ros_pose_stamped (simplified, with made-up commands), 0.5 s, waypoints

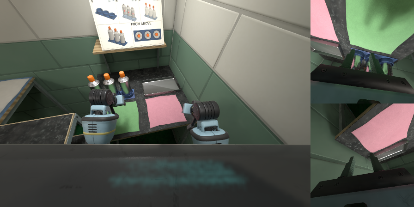R 433 -190 144, 58 -2 -81, 15 99 8, 44. L 485 214 129, 50 -4 -86, -12 99 -11, 44. Base. Camera 85 0 637, 63 0 -78, 0 -100 0
right_pose: {position: {x: 0.4333, y: -0.1898, z: 0.1443}, orientation: {x: 0.082, y: 0.948, z: 0.015, w: 0.307}}
right_gripper: {position: 0.0442}
left_pose: {position: {x: 0.4850, y: 0.2144, z: 0.1289}, orientation: {x: -0.073, y: 0.963, z: -0.040, w: 0.258}}
left_gripper: {position: 0.0436}
base: {forward: 0.0000, left: 0.0000, turn_left: 0.000}

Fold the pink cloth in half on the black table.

right_pose: {position: {x: 0.4649, y: -0.1838, z: 0.1153}, orientation: {x: 0.260, y: 0.948, z: 0.042, w: 0.178}}
left_pose: {position: {x: 0.5815, y: 0.1625, z: 0.0894}, orientation: {x: -0.220, y: 0.969, z: -0.112, w: 0.027}}
base: {forward: -0.0001, left: 0.0000, turn_left: 0.000}
